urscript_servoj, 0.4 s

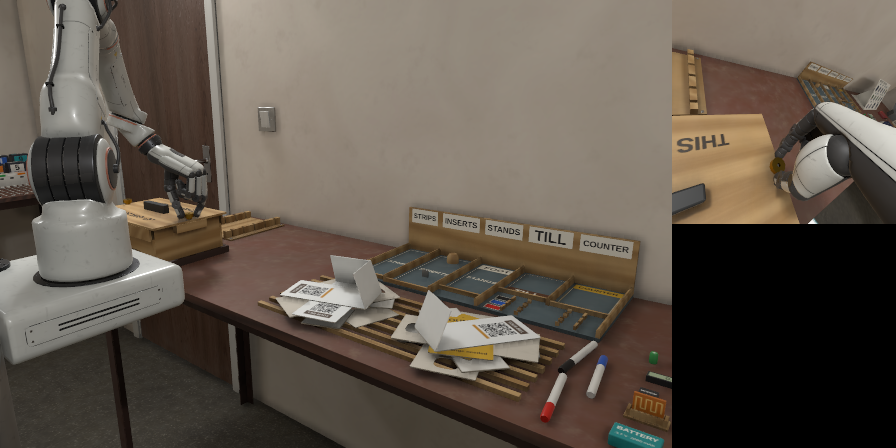R joints -52 25 106 -63 72 102, 492 332 150, 0 0 -100, 71 -70 0, 8, tips 13 46 177, 29 86 179, 9 64 99, -14 59 88, -31 58 79. Torso joints 580. Base. Camera -315 -903 470, 73 63 -25, 65 -76 -2
servoj([-0.9043, 0.4382, 1.8554, -1.0970, 1.2568, 1.7850])
rq_move(241)
set_thumb([0.013, 0.046, 0.177])
set_index([0.029, 0.086, 0.179])
set_middle([0.009, 0.064, 0.099])
set_ring([-0.014, 0.059, 0.088])
set_little([-0.031, 0.058, 0.079])
set_torso([0.580])
set_base([0.000, 0.000, 0.0000])

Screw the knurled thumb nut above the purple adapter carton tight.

servoj([-0.9046, 0.4387, 1.8541, -1.0956, 1.2571, 1.7839])
rq_move(236)
set_thumb([0.022, 0.042, 0.177])
set_index([0.022, 0.088, 0.178])
set_middle([0.009, 0.063, 0.099])
set_ring([-0.014, 0.059, 0.089])
set_little([-0.030, 0.058, 0.079])
set_base([0.000, 0.000, 0.0003])
